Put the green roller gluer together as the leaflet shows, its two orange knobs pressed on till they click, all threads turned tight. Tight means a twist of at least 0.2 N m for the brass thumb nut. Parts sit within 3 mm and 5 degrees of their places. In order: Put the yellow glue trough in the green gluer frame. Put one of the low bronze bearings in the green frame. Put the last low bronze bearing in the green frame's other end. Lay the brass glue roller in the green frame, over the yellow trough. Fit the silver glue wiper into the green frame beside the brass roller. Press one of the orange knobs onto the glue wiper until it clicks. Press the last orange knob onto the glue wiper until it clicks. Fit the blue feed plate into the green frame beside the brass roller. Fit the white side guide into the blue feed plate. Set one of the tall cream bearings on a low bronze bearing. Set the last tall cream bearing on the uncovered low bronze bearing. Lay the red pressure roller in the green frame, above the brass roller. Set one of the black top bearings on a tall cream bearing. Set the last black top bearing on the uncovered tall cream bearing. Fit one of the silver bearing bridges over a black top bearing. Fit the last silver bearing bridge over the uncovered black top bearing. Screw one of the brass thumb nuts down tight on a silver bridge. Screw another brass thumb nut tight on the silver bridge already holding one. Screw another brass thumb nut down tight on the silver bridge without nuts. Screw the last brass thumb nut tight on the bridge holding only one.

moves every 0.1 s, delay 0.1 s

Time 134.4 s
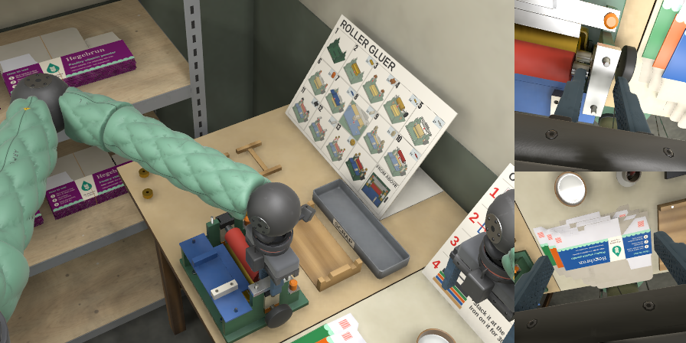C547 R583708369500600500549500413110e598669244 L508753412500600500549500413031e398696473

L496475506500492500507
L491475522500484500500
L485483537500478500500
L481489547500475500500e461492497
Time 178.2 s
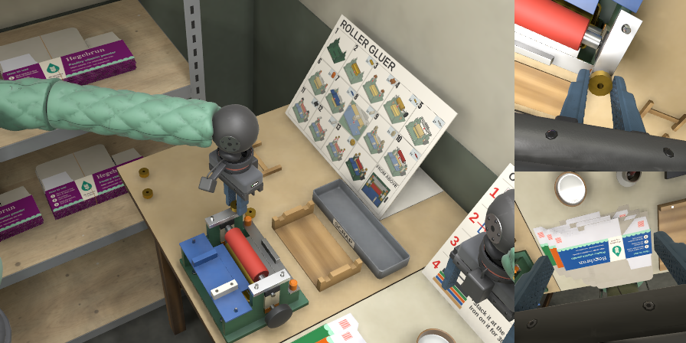C547 R583709369500600500549500413110e598669244 L492749455500600500443501582025e365693468

L500498499500514500500
hold
hold
L500498499501500500510
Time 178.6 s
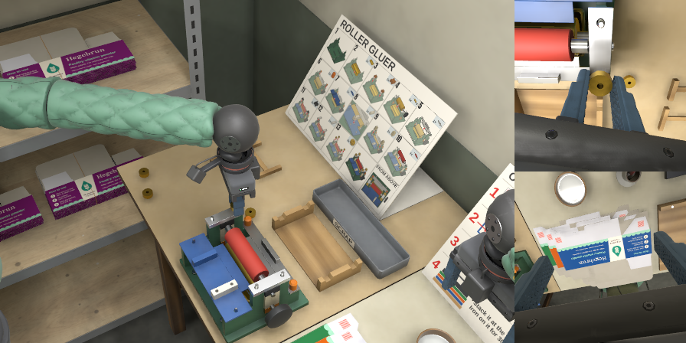C547 R583708369500600500549500413110e598669244 L492749455500600499471500596024e366692468

hold
hold
hold
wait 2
L498487499500495500500
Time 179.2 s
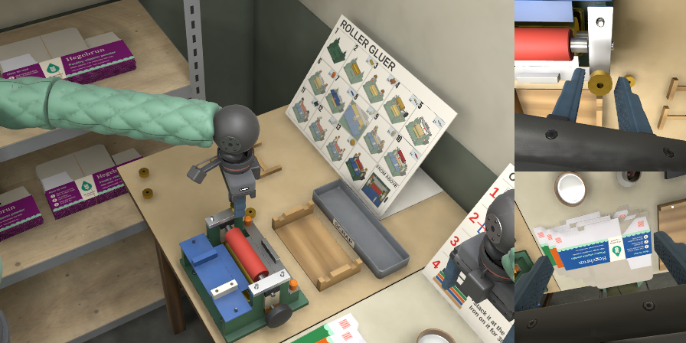C547 R583709369500600500549500413110e598669244 L492749455500600500471500596034e366692468

L497478501500489500507
L491480507500478500500
L483491513500468500500
L477499519500463500500
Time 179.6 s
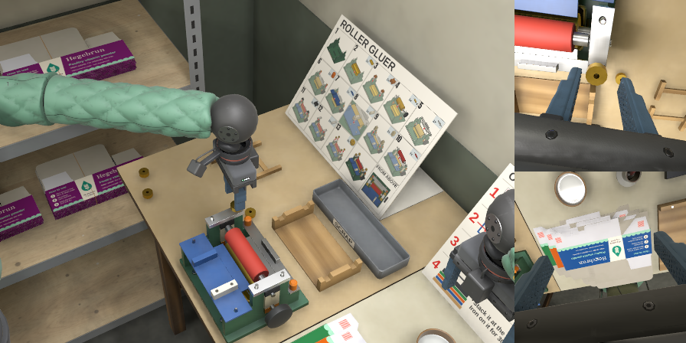C547 R583709369500600500549500413110e598669244 L490743457500600500455500589041e364690467

L474503522500461500500
L472506524500461500500
L470509525500461500500
L469511527500461500500
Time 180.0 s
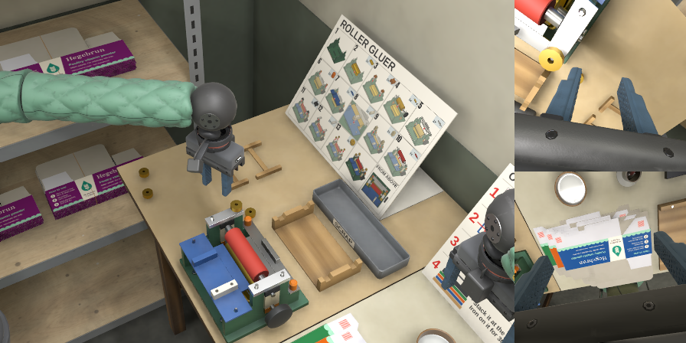C547 R583708369500600500549500413110e598669244 L480745466500600500415500553041e353688464

L468511527500461500500
L468512527501461500500
L468513527501462500500
L469514527500462500500
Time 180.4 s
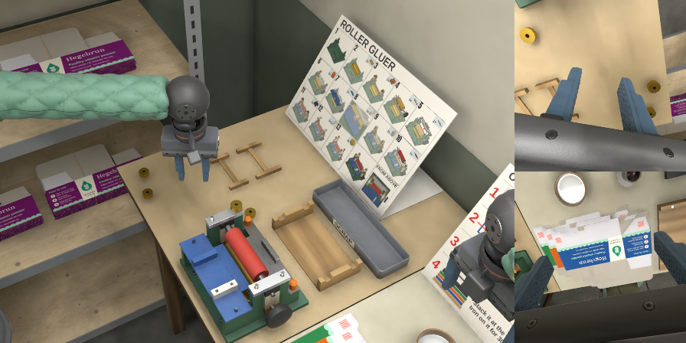C547 R583708369500600500549500413110e598669244 L467750478500600500400500498041e342685458

L469514527500462500500
L468515528500461501500
L468515527500461501500e490500495
L469516526501461500500e492502495
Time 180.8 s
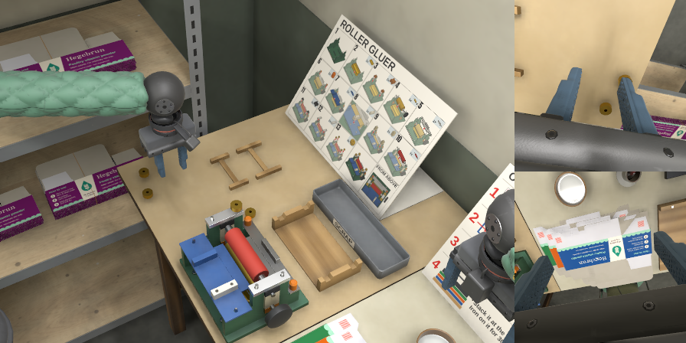C547 R583708369500600500549500413110e598669244 L454757490500600500416500445041e334682453

L471516525501461500500
L472517524500461500500
L474517522500461500500
L478516518501461500500
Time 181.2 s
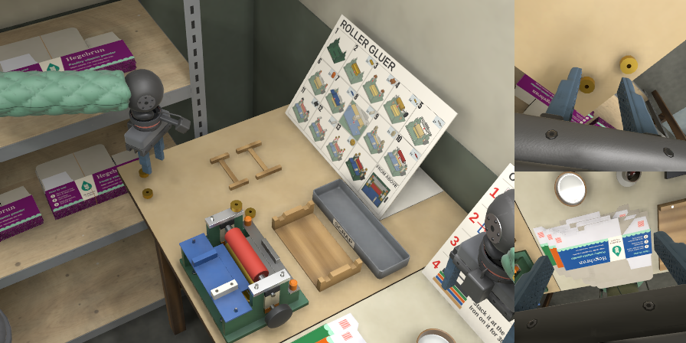C547 R583708369500600500549500413110e598669244 L441765501500600499459499409041e328681450

L483515513501464500500
L491508507500478500500
L497502502500492500500
hold
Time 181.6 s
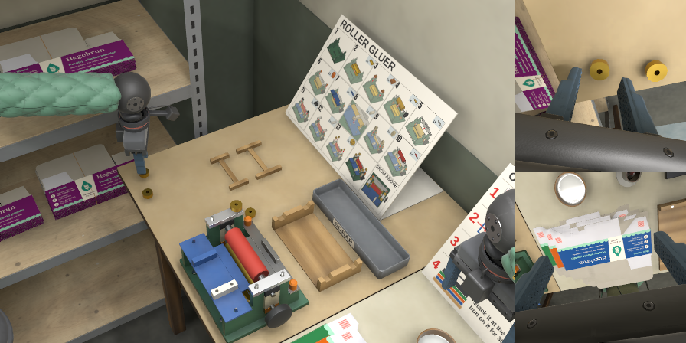C547 R583708369500600500549500413110e598669244 L434772507500600500506500400041e327680449

hold
L499505498500492500500
L500513497500486500500
L500517498500489500500
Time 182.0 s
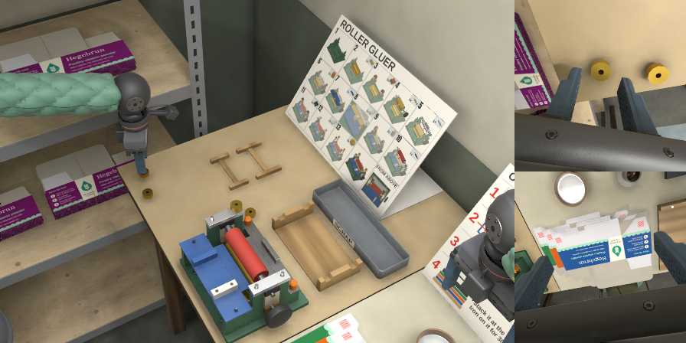C547 R583708369500600500549500413110e598669244 L434773507500600500511500401041e327680449

L500515499501495500500
L499509498
L500504498
L500500498
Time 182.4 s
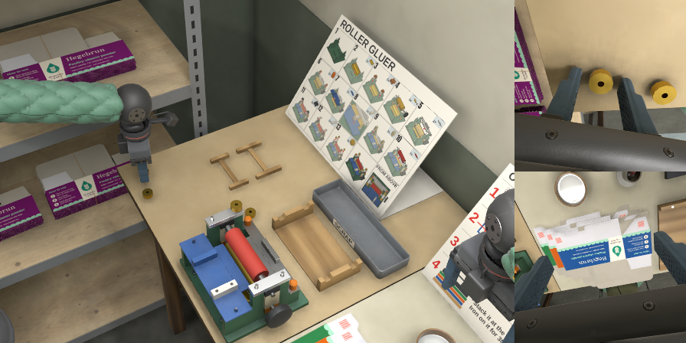C547 R583709369500600500549500413110e598669244 L434780507500600500522500402041e329681450

hold
L500498499500500500460
hold
hold
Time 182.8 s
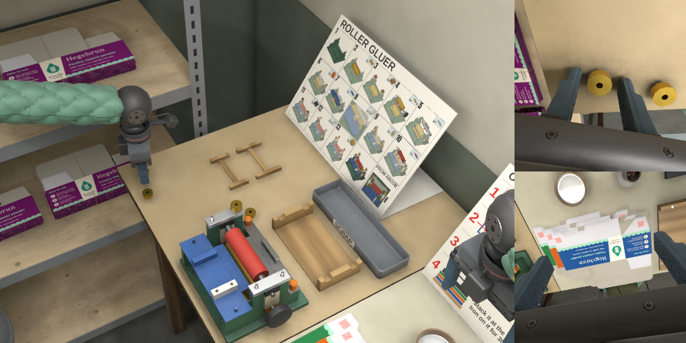C547 R583708369500600500549500413110e598669244 L434780507500600500522500402041e329681450

hold
hold
hold
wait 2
L500487497500496500500
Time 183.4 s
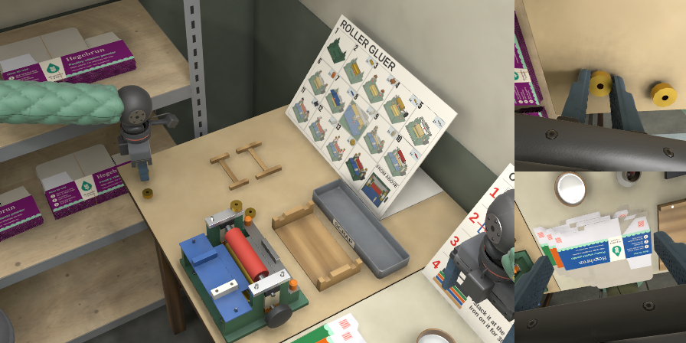C547 R583708369500600500549500413110e598669244 L434780507500600500522500402023e329681450

L503476495500490500500
L510470485500477500500e500505501
L518469474500466500500
L525469466500460500500
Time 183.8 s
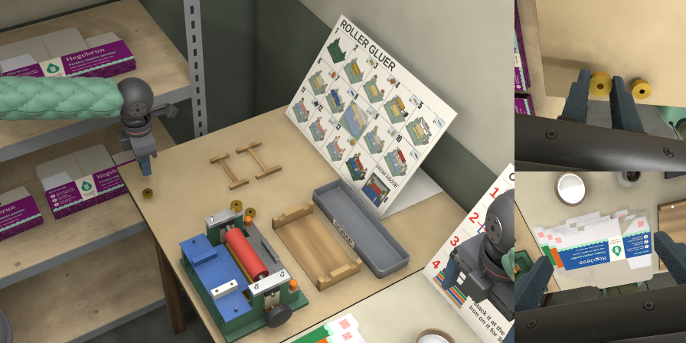C547 R583708369500600500549500413110e598669244 L437771503500600500544500410023e327681449

L528471461499459500500
L531472459499459500500
L531473458500461500500
L532475457500461500500
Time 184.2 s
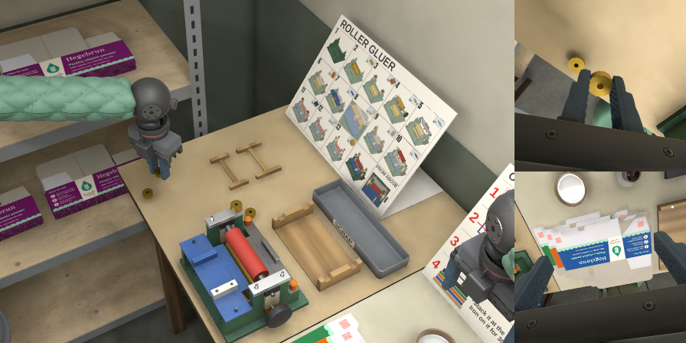C547 R583709369500600500549500413110e598669244 L449760488500600500586500449023e329681451

L532475456500460500500
L532477456499460500500
L532478457499460500500
L532479457500459500500
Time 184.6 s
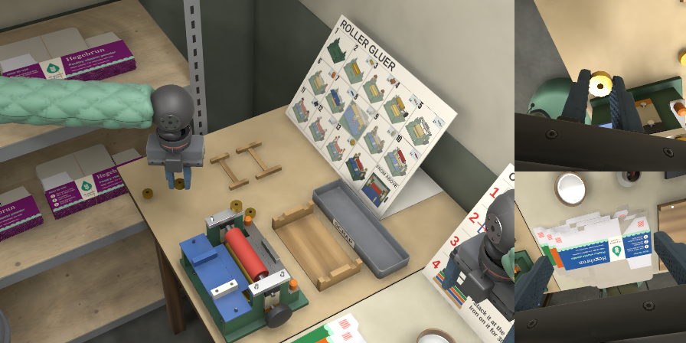C547 R583708369500600500549500413110e598669244 L463750470500600500600500504023e336683455

L530482458500459500500
L528485461500459499500
L525489466500461499500
L517498475500467500500
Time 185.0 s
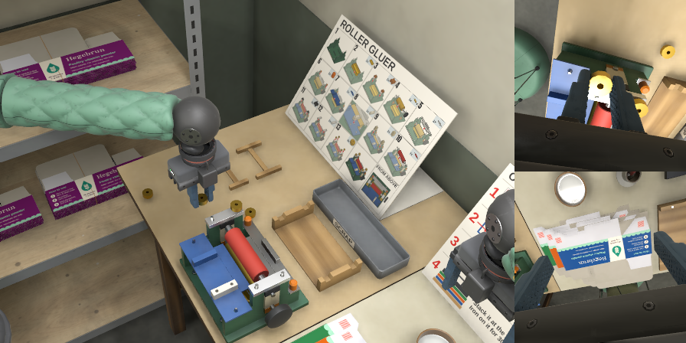C547 R583709369500600500549500413110e598669244 L476744453500600500581500559023e348687461

L510506486500476500500
L503506494500487500500
hold
L500499498
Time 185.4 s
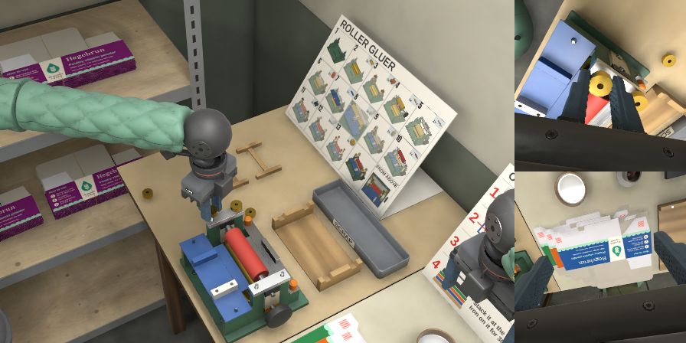C547 R583709369500600500549500413110e598669244 L479746449499600500560500580023e354689464

L500498498
hold
hold
L499499499
L499500499
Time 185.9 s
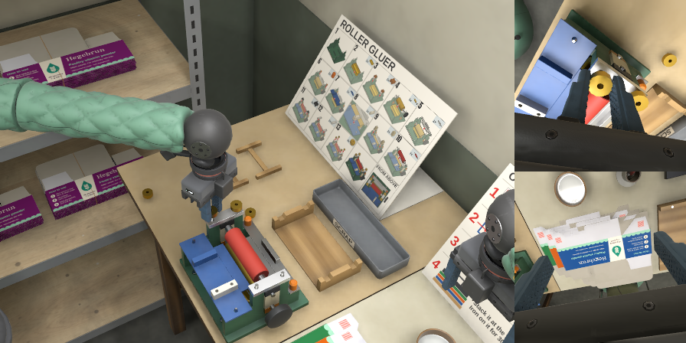C547 R583708369500600500549500413110e598669244 L479746448500600500560500580023e354689464

L499502499
L500504499
L500505499
L500504499
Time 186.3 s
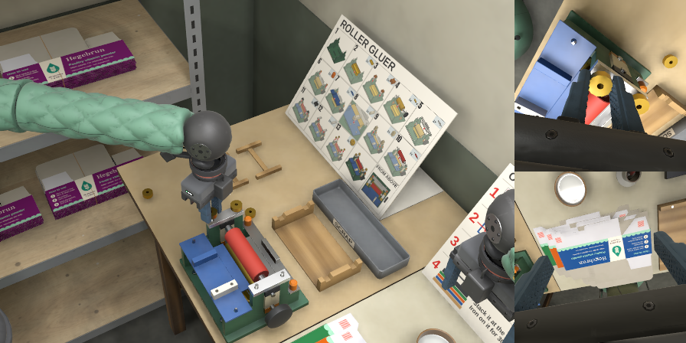C547 R583708369500600500549500413110e598669244 L479747448500600500560500580023e354689464

L499501499500500499500
L499500499
hold
hold
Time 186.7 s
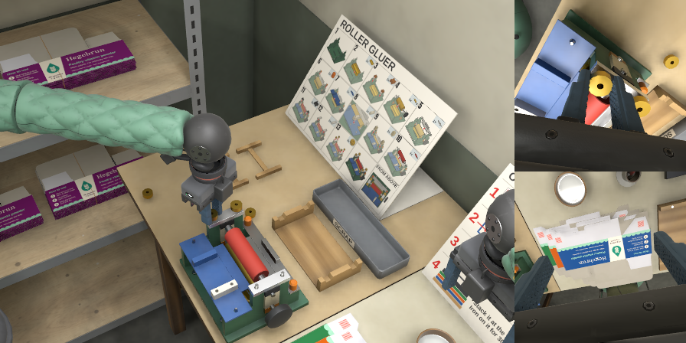C547 R583708369500600500549500413110e598669244 L479749448500600500560500580023e354689464

L499500499500523500500
L499500499500546500500
L499500499500557500500
L499500499500557500500
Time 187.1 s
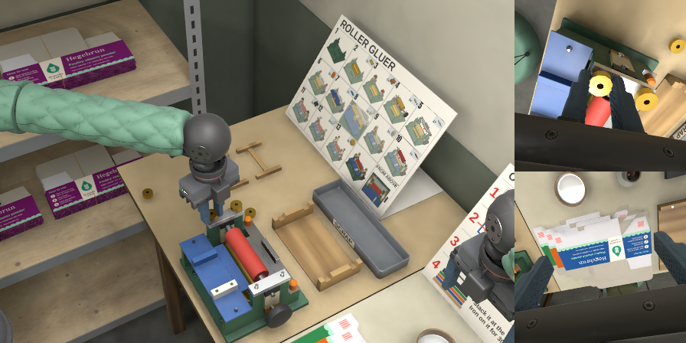C547 R583709369500600500549500413110e598669244 L479749448500600500582500557023e354689464

L499500499500559500500
L499500499500559500500
L499500499500558500500e506500503
L499500499500557500500
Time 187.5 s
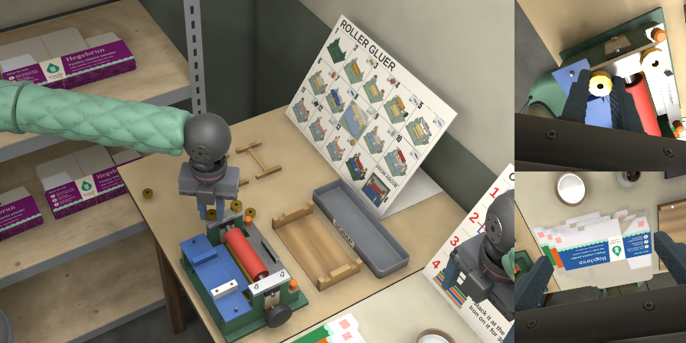C547 R583708369500600500549500413110e598669244 L479749448500600500597500476023e354690464

L499500499500558500500
L499500499501558500500
L499500499501558500500
L499500499500558500500
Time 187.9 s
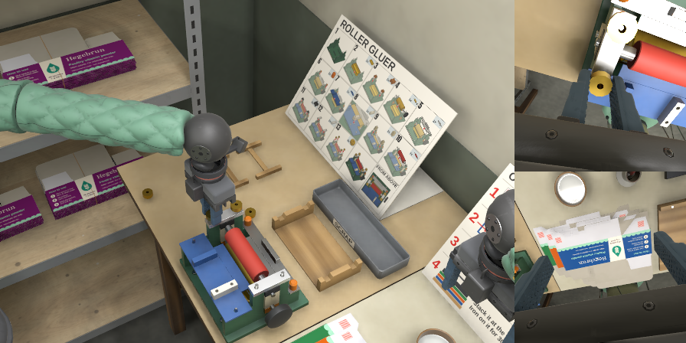C547 R583709369500600500549500413110e598669244 L479749448500600500548500413023e354689464

L499500499500558500500
L499500499500557500500
L499500499500558500500
L499500499500558500500
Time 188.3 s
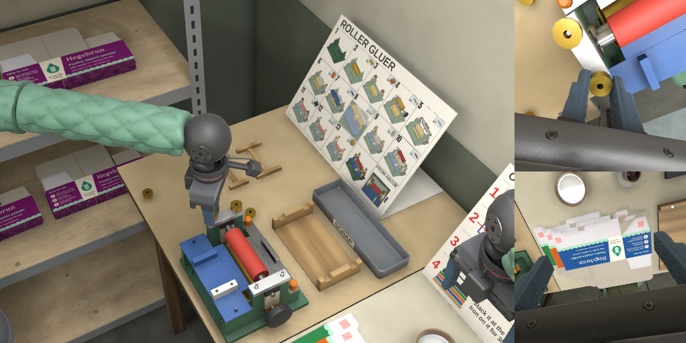C547 R583708369500600500549500413110e598669244 L479749449500600500467500406023e354689464

L499500499500559500500
L499499499500558500500
Re499503505 L499499499500558500500e505499502
L499499499500559500500
